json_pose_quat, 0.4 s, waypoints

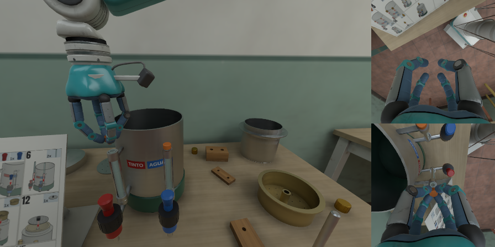R 445 -42 278, 0 0 -100, -20 98 0, 11, tips 0 -13 123, 14 0 123, 0 11 123, -11 0 123. L 354 352 332, 0 -1 -100, -10 -100 1, 30, tips 0 22 123, 22 0 123, 0 -22 123, -22 0 123. Base. Camera 156 -47 395, 80 -48 -35, -51 -86 0
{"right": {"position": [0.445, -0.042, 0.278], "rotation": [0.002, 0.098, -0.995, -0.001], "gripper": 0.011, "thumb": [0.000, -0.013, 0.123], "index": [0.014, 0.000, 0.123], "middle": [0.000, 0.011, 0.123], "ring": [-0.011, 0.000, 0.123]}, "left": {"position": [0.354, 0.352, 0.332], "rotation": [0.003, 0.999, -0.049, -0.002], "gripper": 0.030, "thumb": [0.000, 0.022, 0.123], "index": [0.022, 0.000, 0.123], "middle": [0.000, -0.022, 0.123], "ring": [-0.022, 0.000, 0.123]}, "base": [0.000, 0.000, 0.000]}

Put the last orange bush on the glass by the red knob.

{"right": {"position": [0.446, -0.042, 0.273], "rotation": [0.003, 0.101, -0.995, 0.002], "gripper": 0.000, "thumb": [0.000, 0.000, 0.116], "index": [-0.005, -0.002, 0.112], "middle": [0.001, -0.006, 0.114], "ring": [0.005, -0.002, 0.113]}, "left": {"position": [0.355, 0.352, 0.332], "rotation": [0.005, 0.998, -0.057, -0.001], "ring": [-0.021, 0.000, 0.123]}}
